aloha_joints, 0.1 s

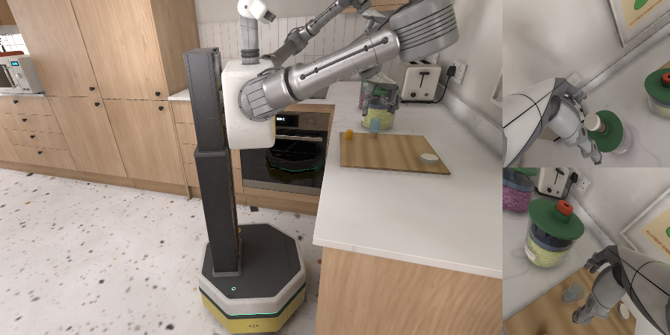R joints 107 57 -81 122 -104 77 -95, 504 -59 1013, 0 0 -100, 99 12 0, 86, tips 10 0 134, 26 102 135, 7 102 135, -11 43 71. L joints 84 78 -41 106 94 -88 31, 623 320 1204, 0 0 -100, -94 34 0, 104, tips 9 10 133, 25 -112 135, 6 -113 135, -11 -113 131. Torso joints 614. Base. Camera 52 -993 1311, -2 88 -47, 100 -1 -6
[1.459, 1.369, -0.707, 1.855, 1.632, -1.531, 0.539, 1.00, 0.009, 0.010, 0.133, 0.025, -0.112, 0.135, 0.006, -0.113, 0.135, -0.011, -0.113, 0.131, 1.868, 0.997, -1.408, 2.128, -1.812, 1.341, -1.662, 0.83, 0.010, 0.000, 0.134, 0.026, 0.102, 0.135, 0.007, 0.102, 0.135, -0.011, 0.043, 0.071, 0.614, 0.000, 0.000, 0.000]

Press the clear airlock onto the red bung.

[1.459, 1.369, -0.707, 1.855, 1.632, -1.531, 0.539, 1.00, 0.009, 0.010, 0.133, 0.025, -0.112, 0.135, 0.006, -0.113, 0.135, -0.011, -0.113, 0.131, 1.862, 0.993, -1.411, 2.130, -1.821, 1.339, -1.657, 0.82, 0.011, 0.000, 0.134, 0.026, 0.100, 0.135, 0.007, 0.101, 0.135, -0.011, 0.043, 0.071, 0.614, 0.000, 0.000, 0.000]
